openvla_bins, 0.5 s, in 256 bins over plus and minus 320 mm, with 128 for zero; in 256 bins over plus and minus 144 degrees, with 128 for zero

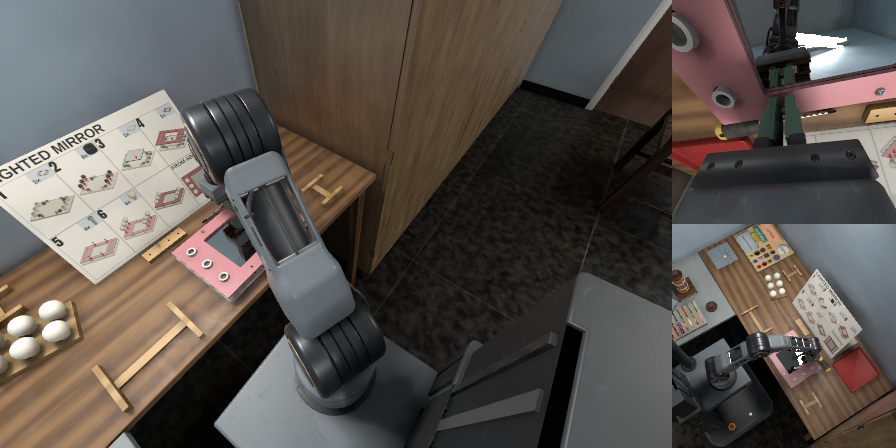R -285 -56 823, 0 61 79, -60 63 -49, 7. Base. Head -55 53. Camera 1454, 0 -61 -80

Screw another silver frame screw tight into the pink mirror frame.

128 128 128 128 128 128 60 128 128 128 128 128
